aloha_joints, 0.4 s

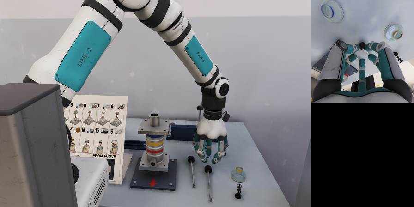R joints 49 31 106 0 43 133, 403 -393 68, 0 0 -100, -100 4 0, 34, tips 0 -25 146, 24 -8 147, 15 20 146, -15 20 147, -23 -8 147. Torso joints 688. Base. Camera -326 -287 520, 94 11 -34, 11 -99 -1
[0.853, 0.541, 1.844, 0.001, 0.757, 2.329, 0.21, 0.000, -0.025, 0.146, 0.024, -0.008, 0.147, 0.015, 0.020, 0.146, -0.015, 0.020, 0.147, -0.023, -0.008, 0.147, 0.688, 0.000, 0.000, 0.000]

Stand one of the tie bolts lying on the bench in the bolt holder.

[0.852, 0.589, 1.844, 0.001, 0.709, 2.329, 0.21, 0.000, -0.025, 0.147, 0.024, -0.008, 0.147, 0.015, 0.020, 0.147, -0.014, 0.020, 0.147, -0.024, -0.008, 0.147, 0.688, 0.000, 0.000, 0.000]
